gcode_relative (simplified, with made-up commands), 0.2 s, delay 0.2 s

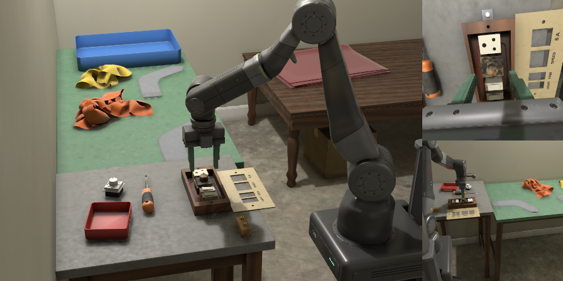R 452 -232 90, 0 0 -100, -100 0 0, 57. Base. Camera 758 1290 960, -19 -87 -45, -98 22 -1

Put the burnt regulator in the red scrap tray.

G91 G1 X-0.2 Y0.7 Z-10.4
